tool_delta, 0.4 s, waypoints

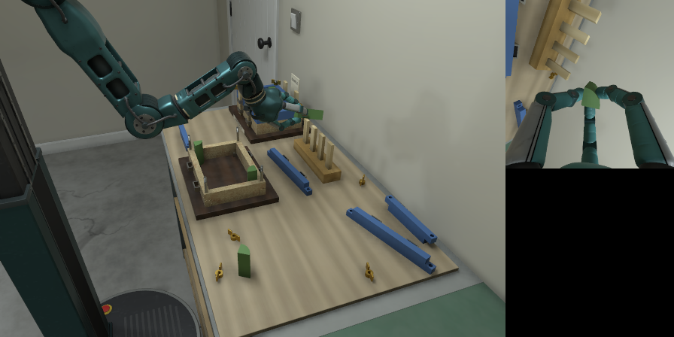R 127 473 969, 82 43 38, 41 -90 14, 17, tips 0 -17 151, 16 10 152, -13 8 150. Base. Camera 709, -1 56 83, 100 2 0

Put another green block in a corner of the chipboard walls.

R534480468508519452485t502518490i475479479m513499494
